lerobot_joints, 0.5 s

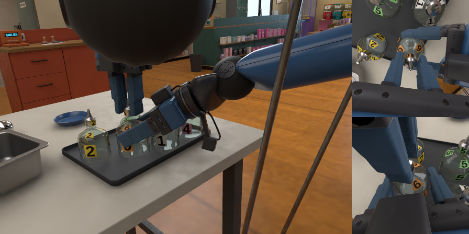R joints -48 -2 77 35 -17 -39, 395 188 74, 45 75 -48, 86 -52 0, 64. L joints -4 -6 111 0 -105 135, 396 191 126, 0 0 -100, -75 -66 0, 28. Torso joints 802. Base. Camera -109 255 282, 90 -28 -34, -32 -95 -5
{"right_j1.pos": -47.9, "right_j2.pos": -2.3, "right_j3.pos": 77.0, "right_j4.pos": 34.6, "right_j5.pos": -17.0, "right_j6.pos": -38.8, "right_grip.pos": 68, "left_j1.pos": -4.4, "left_j2.pos": -5.6, "left_j3.pos": 110.9, "left_j4.pos": 0.1, "left_j5.pos": -105.4, "left_j6.pos": 135.4, "left_grip.pos": 30, "t1.pos": 802.0, "forward.pos": 0.0, "left.pos": 0.0, "turn_left.pos": 0.0}

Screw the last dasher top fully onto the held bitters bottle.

{"right_j1.pos": -47.9, "right_j2.pos": -2.4, "right_j3.pos": 77.1, "right_j4.pos": 34.7, "right_j5.pos": -16.9, "right_j6.pos": -38.8, "right_grip.pos": 58, "left_j1.pos": -4.5, "left_j2.pos": -5.7, "left_j3.pos": 110.9, "left_j4.pos": 0.2, "left_j5.pos": -105.3, "left_j6.pos": 152.5, "left_grip.pos": 0, "t1.pos": 802.1, "forward.pos": 0.1, "left.pos": 0.0, "turn_left.pos": 0.0}
